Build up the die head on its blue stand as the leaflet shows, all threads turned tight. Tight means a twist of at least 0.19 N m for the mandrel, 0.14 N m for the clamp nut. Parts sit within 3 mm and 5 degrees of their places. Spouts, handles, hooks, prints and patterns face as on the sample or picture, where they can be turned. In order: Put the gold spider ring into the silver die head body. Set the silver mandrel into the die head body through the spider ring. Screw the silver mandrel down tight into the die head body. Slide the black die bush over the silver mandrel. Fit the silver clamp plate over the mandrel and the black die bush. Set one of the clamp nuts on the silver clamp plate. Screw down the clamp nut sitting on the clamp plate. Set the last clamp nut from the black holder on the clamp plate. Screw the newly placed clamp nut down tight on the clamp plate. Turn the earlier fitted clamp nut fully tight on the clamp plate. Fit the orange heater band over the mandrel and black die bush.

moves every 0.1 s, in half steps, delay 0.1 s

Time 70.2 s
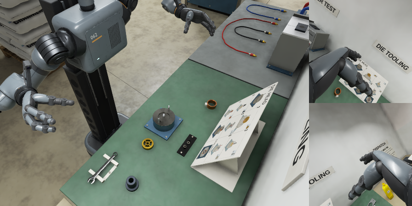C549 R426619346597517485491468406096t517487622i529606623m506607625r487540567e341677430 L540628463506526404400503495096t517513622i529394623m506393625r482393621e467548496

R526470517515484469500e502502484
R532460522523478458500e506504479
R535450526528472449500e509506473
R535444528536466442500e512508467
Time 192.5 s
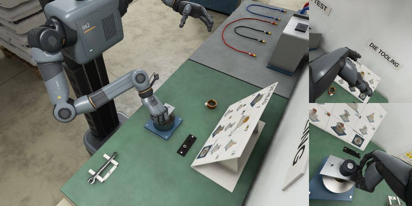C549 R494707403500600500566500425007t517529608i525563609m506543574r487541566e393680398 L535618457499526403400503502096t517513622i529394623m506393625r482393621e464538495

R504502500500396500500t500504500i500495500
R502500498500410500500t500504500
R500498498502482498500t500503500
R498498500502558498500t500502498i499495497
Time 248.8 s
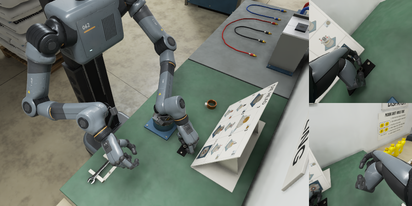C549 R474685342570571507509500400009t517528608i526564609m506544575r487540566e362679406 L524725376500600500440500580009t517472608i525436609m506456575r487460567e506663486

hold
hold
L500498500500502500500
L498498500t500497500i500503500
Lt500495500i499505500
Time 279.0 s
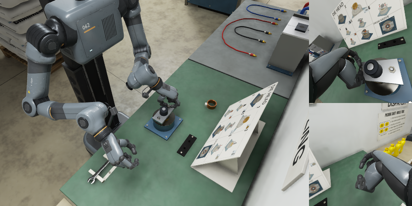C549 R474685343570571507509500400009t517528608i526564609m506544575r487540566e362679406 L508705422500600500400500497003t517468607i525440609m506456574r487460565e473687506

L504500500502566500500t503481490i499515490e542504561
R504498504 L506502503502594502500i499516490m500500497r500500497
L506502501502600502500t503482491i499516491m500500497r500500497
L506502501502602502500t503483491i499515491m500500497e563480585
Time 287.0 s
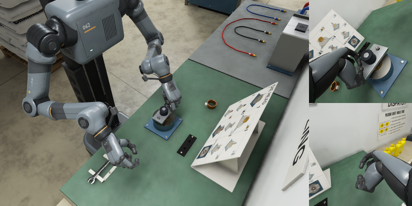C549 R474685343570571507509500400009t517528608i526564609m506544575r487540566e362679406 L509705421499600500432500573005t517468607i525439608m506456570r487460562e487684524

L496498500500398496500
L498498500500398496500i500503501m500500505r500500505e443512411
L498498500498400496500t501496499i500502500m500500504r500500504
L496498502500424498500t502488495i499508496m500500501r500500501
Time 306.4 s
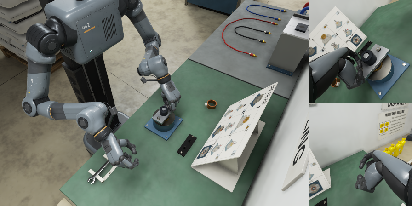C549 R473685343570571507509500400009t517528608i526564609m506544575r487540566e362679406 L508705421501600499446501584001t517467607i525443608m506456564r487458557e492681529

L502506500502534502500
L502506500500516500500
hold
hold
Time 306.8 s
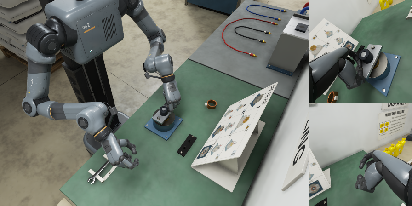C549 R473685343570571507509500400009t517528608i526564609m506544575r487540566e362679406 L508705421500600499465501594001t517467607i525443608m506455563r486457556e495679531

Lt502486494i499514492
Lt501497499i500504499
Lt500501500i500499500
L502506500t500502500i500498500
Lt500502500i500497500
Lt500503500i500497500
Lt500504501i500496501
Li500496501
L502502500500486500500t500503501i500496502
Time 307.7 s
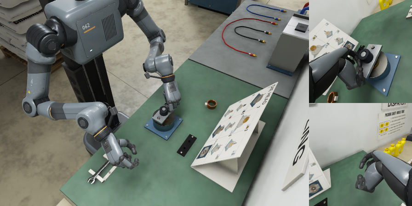C549 R474685343570571507509500400009t517528608i526564609m506544575r487540566e362679406 L508705421500600499465501594006t517471606i525441607m506455563r486457556e495679531

L500502502500448500500e466522478
L498500502500412498500
L498500502500394498500t500502501i501496502m500501503r500501502
L498498502500390498500t500499500i500499500m500501511r500502511e436524421
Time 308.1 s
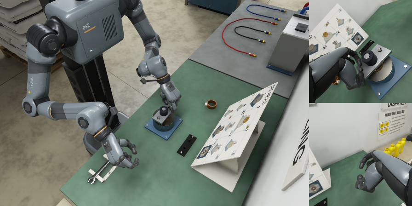C549 R474685343570571507509500400009t517528608i526564609m506544575r487540566e362679406 L509705421500600500421500561010t517473607i525438609m506456564r486458556e484685523

L498498504500390498500t501495499i500504498m500501509r500502508e465508416
L500498504500404496500t501491497i499508496m500500502r500500503
L500500504500444496500t500500501i500498501m500500499r500500499
L500502504t499502501i500496502m500500503r500500503
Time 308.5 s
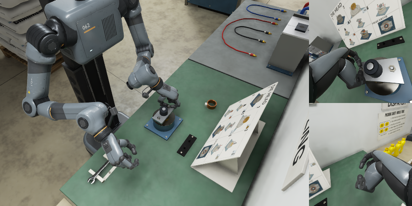C549 R474685342570571507509500400009t517528608i526564609m506544575r487540566e362679406 L508705422500600500400500502003t518468606i525442607m506457571r487459563e477687508

Lt499503502i500495502
L500502502500500500500
L500502500
hold
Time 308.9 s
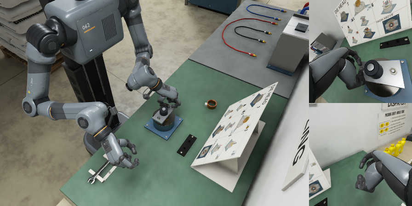C549 R474685343570571507509500400009t517528608i526564609m506544575r487540566e362679406 L508705422500600500400500501007t517470607i525437609m506457575r487460567e477687508

hold
L498498498
hold
hold
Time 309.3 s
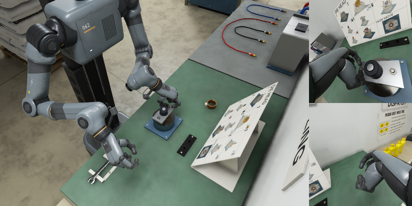C549 R474685343570571507509500400009t517528608i526564609m506544575r487540566e362679406 L508705422500600500400500501008t517471608i525437609m506457575r487460567e477687508

Lt500498500i500501500
Lt500494500i499505500
hold
Li499505500
Lt501503500i500505500
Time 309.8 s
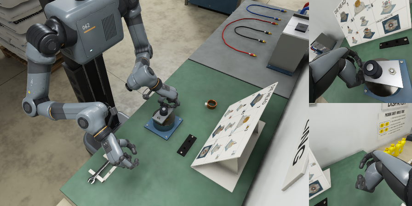C549 R474685343570571507509500400009t517528608i526564609m506544575r487540566e362679406 L508705422500600500400500501001t517467608i525441609m506457575r487460567e476687508

Lt501501499i500501499
Lt501491495i499508494m500500498r500500498
Lt502485492i499512491m500500497r500500497
Lt501490495i499508495m500500497r500500497
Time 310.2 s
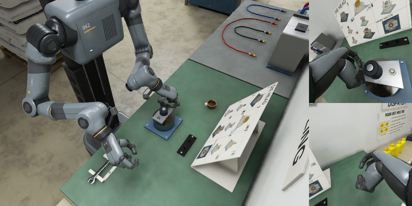C549 R474685343570571507509500400009t517528608i526564609m506544575r487540566e362679406 L508705422500600500400500501001t517467607i525443608m506457574r487459566e477687508

L500502500t501489496i499510495m500500497r500500497
Lm500500497r500500497
L500504500m500500497r500500497
Lt503487494i499512493m500500497r500500497
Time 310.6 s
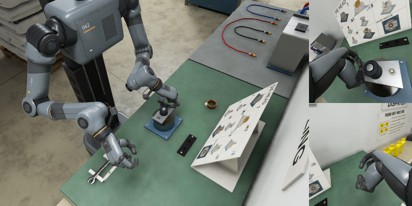C549 R473685343570571507509500400009t517528608i526564609m506544575r487540566e362679406 L508705422501600500400501501000t516467607i525443609m506457569r487459561e477686508

L500506500500514500500t504485492i499514491m500500497r500500497e514498518
L502506500502536502500t504482491i499516490m500500497
L502506500502548502500t504480490i498518488m500500497r500499498
L502506500500552500500t504478488i498520486
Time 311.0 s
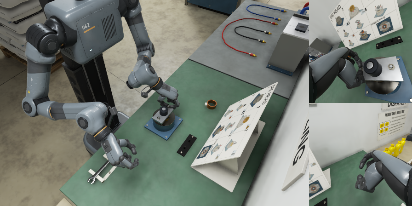C549 R473685343570571507509500400009t517528608i526564609m506544575r487540566e362679406 L508705422500600500402500522000t517466607i525443609m506456566r487459558e481686513

L502506500500552500500m500499498r500499499
L502506498502552502500r500499499
L502506498502552502500m500499499r500499499
L502506498502552500500
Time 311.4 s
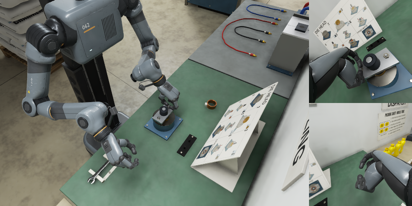C549 R473685343570571507509500400009t517528608i526564609m506544575r487540566e362679406 L508705421500600500418500557000t517466607i525443609m506455564r486458557e487684522

L502506498502538500500e529486529
L502506500
hold
hold
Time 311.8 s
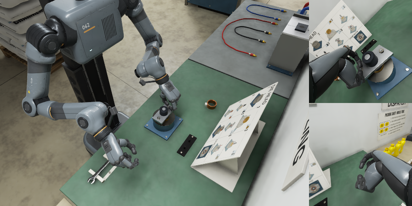C549 R473685343570571507509500400009t517528608i526564609m506544575r487540566e362679406 L508705421500600500428500570001t517466607i525443609m506455563r486457557e490682526

Lt502485493i499514491
Lt501496498i500504498
Lt500501500i500499500
Lt500502500i500498500
Lt500502500i500497500
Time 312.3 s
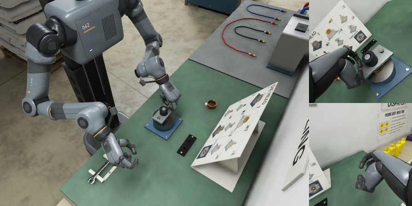C549 R473685343570571507509500400009t517528608i526564609m506544575r487540566e362679406 L508705421500600500428500570002t517467607i525442609m506455563r486457557e490682526

Lt500503500i500497500
Lt500504501i500496501
Lt500504501i501496501
L500502500500498500500t500504501
L500500500500490500500i500496501
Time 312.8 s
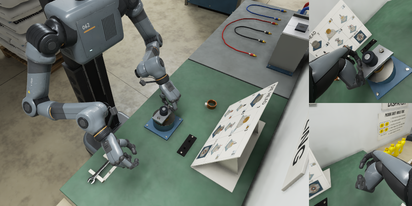C549 R474685343570571507509500400009t517528608i526564609m506544575r487540566e362679406 L508705421500600500428500569008t517471607i525438608m506455563r486457557e490682526

L500498500500482500500
L500498500500478500500t500502501m500501503r500501502
L500500500500480500500t500499500i500501500m500501511r500502510
L500500500500488498500t501493498i500507497m500501509r500502508
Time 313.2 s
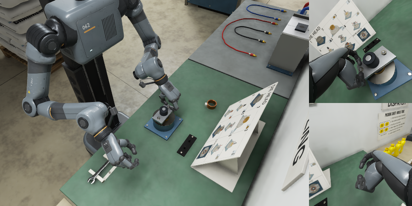C549 R474685343570571507509500400009t517528608i526564609m506544575r487540566e362679406 L508705421500600500419500559010t517473608i526436609m506457568r487459560e488684523

Lt501488496i499512495m500500502r500500502
L500500500500500500500t500500501i500498501m500500499r500500499
Lt499504502i500497503m500500503r500500503
Lt500499499i500502500m500500503r500500503
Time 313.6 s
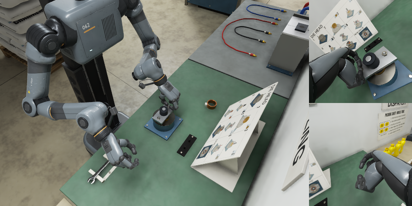C549 R474685343570571507509500400009t517528608i526564609m506544575r487540566e362679406 L508705421500600500418500557004t518469607i525440608m506457571r487459563e487684522

Lm500500501r500500501
Lt501496498i500505498m500500498r500500498
Lt501496499i500504499r500500497
Lt501495499i500505498m500500498
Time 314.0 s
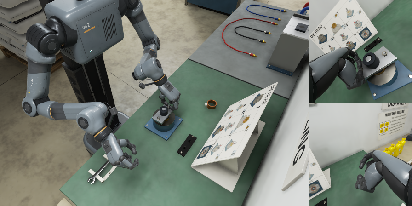C549 R474685343570571507509500400009t517528608i526564609m506544575r487540566e362679406 L508705421500600500418500557002t518468606i525443608m506457572r487459564e487684522

Lm500500498
L500502502t501493498i500507497r500500499
L500504502
Lt501492497i499508496m500500499
L500506500500504500500t501491497i499509496r500499499
L500506500500520500500
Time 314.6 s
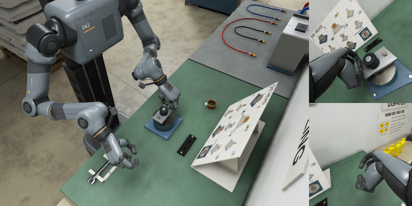C549 R473685343570571507509500400009t517528608i526564609m506544575r487540566e362679406 L508705421500600500418500558001t517467607i525443608m506457570r487459562e487684523

L502506500502534500500t501490497i499510495m500499499
L502506500502538502500
L502506500502540502500t501489496i499511494m500500499r500500499
L502506500500540500500e533480528
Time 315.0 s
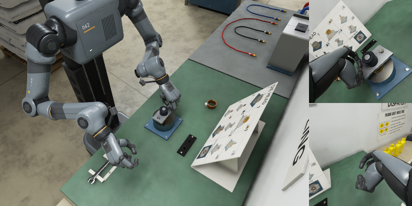C549 R473685343570571507509500400009t517528608i526564609m506544575r487540566e362679406 L508705421500600500431500573001t517467607i525443609m506456569r487458562e491682526

L502506500500540500500t502488495i499512493m500500499r500500499
L504506500502540502500
L504506500502536502500t502487494i499513491m500500499r500500499
L504506500500520500500
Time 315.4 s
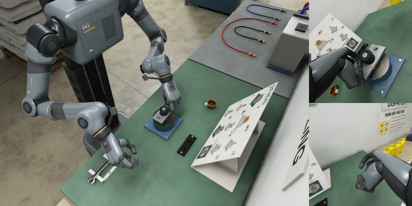C549 R473685343570571507509500400009t517528608i526564609m506544575r487540566e362679406 L508705421500600500455500589001t518467607i525443609m506456568r487458561e498678531

Lt501485494i499514491m500500499
L502506500500502500500
Lt501484493i499515490r500500499
Lt501489496i499510494
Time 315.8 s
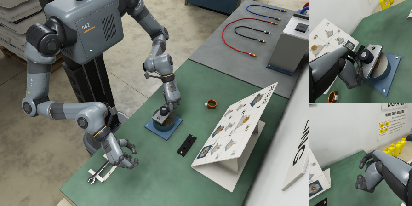C549 R473685343570571507509500400009t517528608i526564609m506544575r487540566e362679406 L508705421500600499463501593001t518467607i525443609m506456567r487458560e499676532

Lt501498499i500503499r500500501
Lt500501500i500499500r500500501
Lt500502500i500498500
Lt500502500i500497500
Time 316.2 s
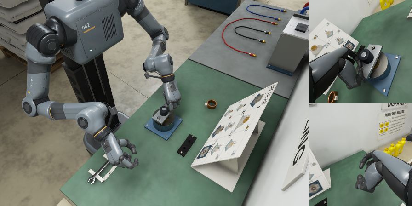C549 R473685343570571507509500400009t517528608i526564609m506544575r487540566e362679406 L508705421500600499464501593002t518468607i525443609m506456567r487458560e499676532

Lt500503500i500497500
Lt500503500i500496500
Lt500503500i500496501
L500502500500490500500t500503501i500496502
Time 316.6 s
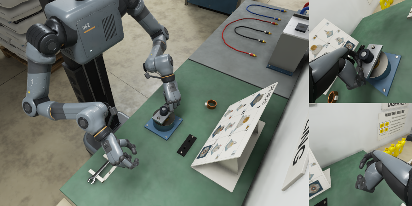C549 R474685343570571507509500400009t517528608i526564609m506544575r487540566e362679406 L508705421500600499464501593007t518471607i525440608m506456567r487458560e499676532

L500502502500456500500
L498500502500424500500t500500501
L496498502500410498500t499498501i500497501m500500508r500501507
L498498502500406498500t500498499i500501499r500501506e443530434
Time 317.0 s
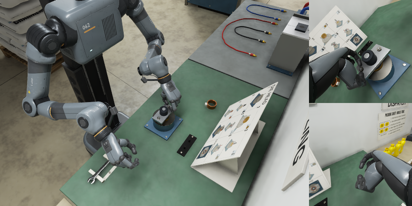C549 R474685343570571507509500400009t517528608i526564609m506544575r487540566e362679406 L508705421499600500432500573010t518473608i525438609m506456567r487459560e493681528

L498498502500406498500t500495498i500505497m500500503r500500502
L498498502498408496500t501494498i500506497m500500497r500500497
L496498502498408496500t499500501i500498501m500500501r500500501
L496498502500418498500e458500423
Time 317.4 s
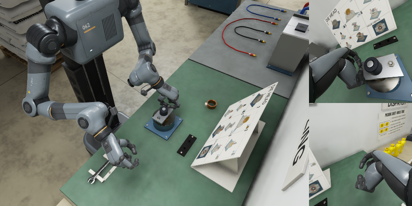C549 R474685343570571507509500400009t517528608i526564609m506544575r487540566e362679406 L508705422500600500401500514003t518468606i525442606m506456571r487459563e481686514

L498498500500452498500r500500503
Li500498501
hold
L500500502t501495500i500504500
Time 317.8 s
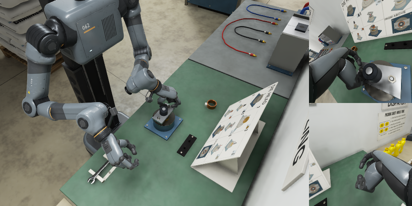C549 R474685343570571507509500400009t517528608i526564609m506544575r487540566e362679406 L508705422501600500401501484008t517470608i525437609m506456575r487459567e475686503

Lt500494500i499505500
Lt500495500i499505500
Lt500502500i499505500
Li500505500
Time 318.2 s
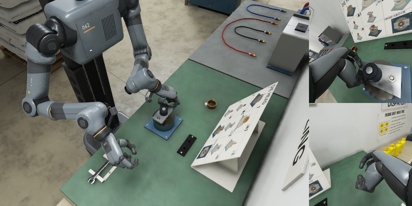C549 R473685342570571507509500400009t517528608i526564609m506544575r487540566e362679406 L508705422501600500401501484001t517467608i525442609m506456575r487459567e475686504

Lt501495497i499505497m500500499r500500499
Lt502485493i499511492m500500497r500500497
Lt504479489i499516487
Lt503484492i499513490m500500497r500500497
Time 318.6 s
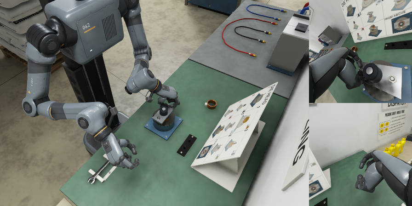C549 R474685343570571507509500400009t517528608i526564609m506544575r487540566e362679406 L508705422501600500401501484001t517467607i525443609m506456572r487459564e475686504

L500502500t502489495i499510493m500500497r500500497
Lt502490495i499509494m500500497r500500497
L500504502m500500497r500500497
L500506500500506500500t502487494i499512492m500500497r500500497
